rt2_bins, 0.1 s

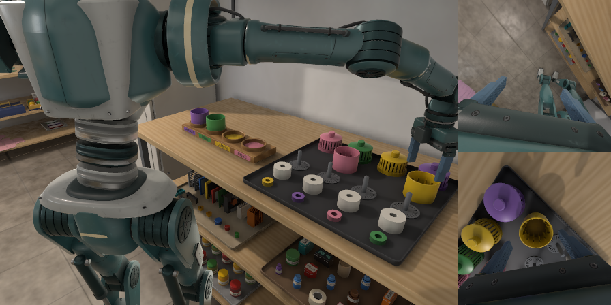R 195 -763 95, -1 0 -100, -96 -29 1, 95. L 302 284 257, 0 0 -100, 0 -100 0, 110. Base. Camera -576 -379 502, 88 16 -45, 16 -99 -2

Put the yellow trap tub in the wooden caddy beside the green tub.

0 128 127 128 129 126 128 36 128 128 128 128 128 128 0 128 128 128
